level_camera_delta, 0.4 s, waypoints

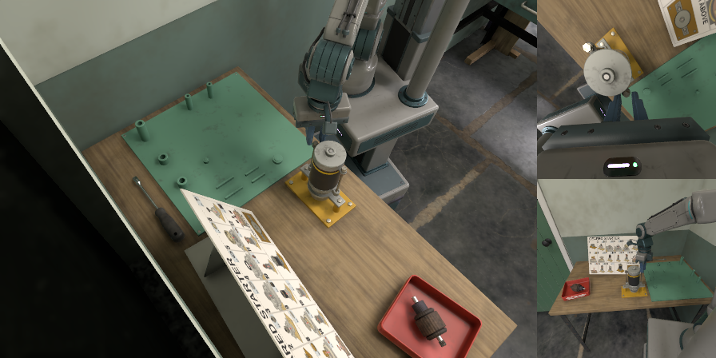R 117 728 550, 0 100 0, -99 0 -13, 18. Camera 910, 1 86 52, 100 -1 0

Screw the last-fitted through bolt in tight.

R495500497500398500506
